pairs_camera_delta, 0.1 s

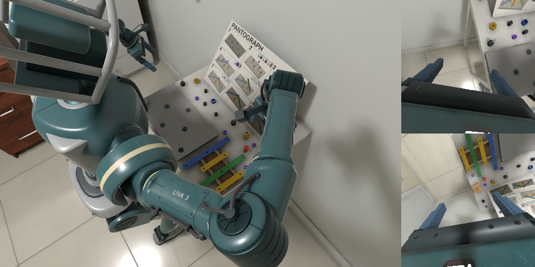R 181 4 687, 5 47 88, -44 -78 44, 110. L -220 -339 1143, 52 34 78, 18 85 -49, 110. Base. Camera 928, -4 -50 -87

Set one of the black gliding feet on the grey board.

R: position x=+19 y=+20 z=-12 rotation rx=+3.5 ry=+6.9 rz=+10.3 | L: position x=+0 y=+0 z=+0 | base forward=+0 left=+0 turn_left=+0.0
